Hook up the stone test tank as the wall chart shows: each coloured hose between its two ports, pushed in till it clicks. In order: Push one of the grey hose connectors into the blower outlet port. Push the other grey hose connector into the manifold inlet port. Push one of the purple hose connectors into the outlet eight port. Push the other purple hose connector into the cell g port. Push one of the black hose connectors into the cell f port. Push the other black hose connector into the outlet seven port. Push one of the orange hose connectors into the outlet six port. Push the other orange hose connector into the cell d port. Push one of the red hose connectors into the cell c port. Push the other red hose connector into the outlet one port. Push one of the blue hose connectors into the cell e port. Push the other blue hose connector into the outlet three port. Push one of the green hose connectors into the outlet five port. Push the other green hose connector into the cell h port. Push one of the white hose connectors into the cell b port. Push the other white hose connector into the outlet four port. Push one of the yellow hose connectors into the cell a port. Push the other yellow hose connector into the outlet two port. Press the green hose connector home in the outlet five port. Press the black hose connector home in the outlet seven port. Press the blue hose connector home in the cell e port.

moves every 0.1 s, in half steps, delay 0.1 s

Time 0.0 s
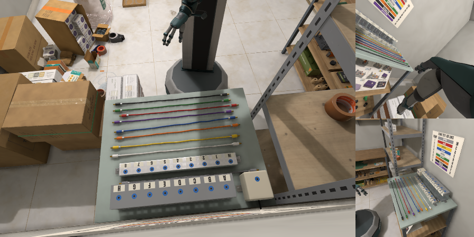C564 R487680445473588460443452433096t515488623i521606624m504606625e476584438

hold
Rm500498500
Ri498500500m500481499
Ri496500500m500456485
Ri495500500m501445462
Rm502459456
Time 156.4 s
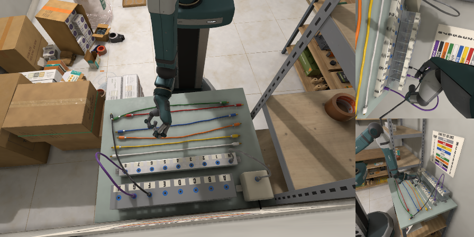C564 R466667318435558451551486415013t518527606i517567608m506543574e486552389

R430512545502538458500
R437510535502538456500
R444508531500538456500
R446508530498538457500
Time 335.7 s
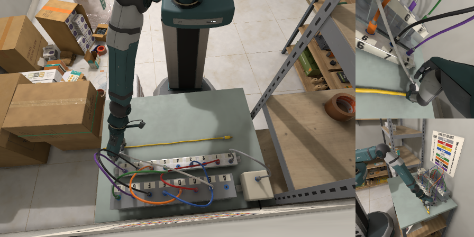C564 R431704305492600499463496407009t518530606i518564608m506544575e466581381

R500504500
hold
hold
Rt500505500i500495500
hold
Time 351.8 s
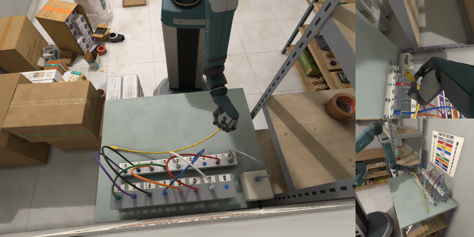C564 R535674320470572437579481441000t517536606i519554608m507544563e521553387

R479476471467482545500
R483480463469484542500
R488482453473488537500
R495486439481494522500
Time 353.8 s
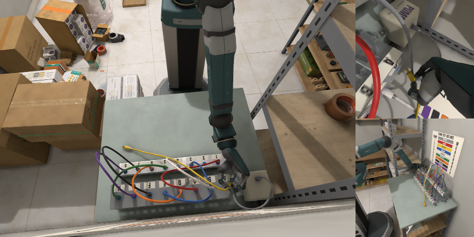C564 R535668264458530414590500456000t517536606i519553609m507545562e520579374

hold
hold
R499504498491498505500
R499508496482498509500
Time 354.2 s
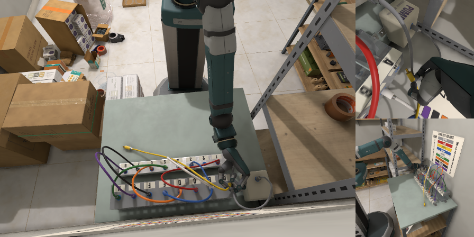C564 R535668264458530414590500456000t517536606i519553609m507545562e520579374

R497510497478498511500
R497506497478498511500
R496508501478498511500
R497508503480498510500
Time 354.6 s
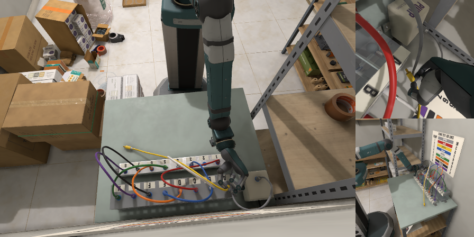C564 R535668263458514411590500457000t517536606i519553609m507545562e520585372

R497504503487500506500
hold
R500500500498500501500
hold
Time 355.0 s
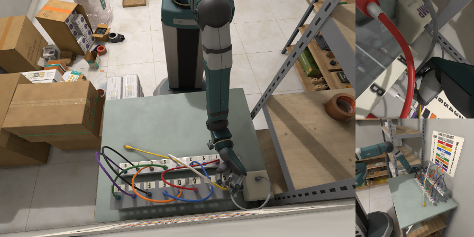C564 R534669264458503410591500458000t517536606i519553609m507545562e520590371

R500500500
hold
hold
hold
R499500511
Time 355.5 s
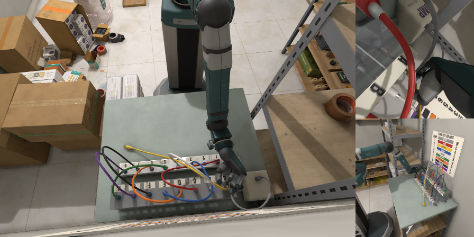C564 R534669264458503409591500458000t517536606i519553609m507545562e520590371

R498500521
R499500517
hold
hold
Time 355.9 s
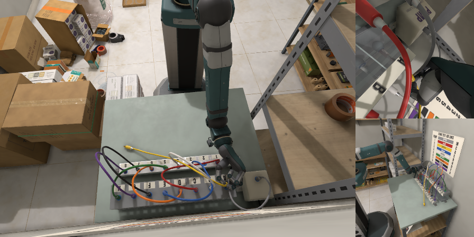C564 R534669267458503409591500458000t517536606i519553609m507545562e520588372

hold
hold
hold
R500506500
R500512500
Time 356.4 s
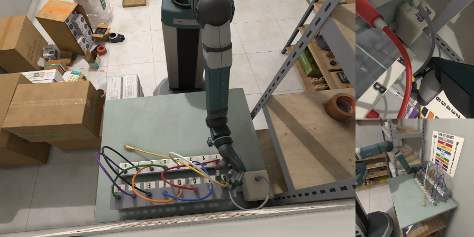C564 R534669267458503409591500458000t517536606i519553609m507545562e520589372

R500514500
R502510499
R502510501t502508496i502491494
Rt502509495i502490493
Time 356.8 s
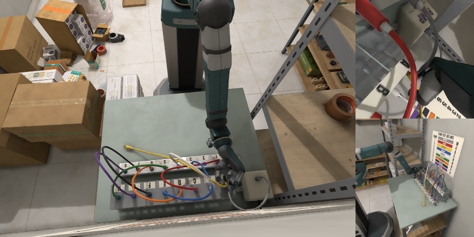C564 R534671267458503409591499458000t517536606i519554609m507545562e520590371

Rt502511495i502489493
Rt502512494i502488492
Rt502513493i501487490
Rt502513493i501486490
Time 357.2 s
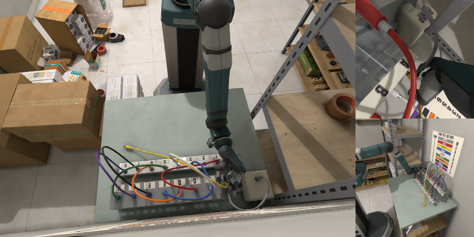C564 R534670266458502409591499458000t517537606i520554609m507545562e520590371

hold
hold
R499500504
R497490505
